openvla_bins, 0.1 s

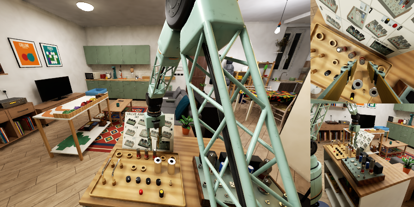R -4 290 770, 1 94 33, 96 -10 25, 44. Base. Head -17 20. Camera 1545, 0 -94 -34

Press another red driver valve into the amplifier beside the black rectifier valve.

128 128 128 128 128 128 63 128 128 128 128 128
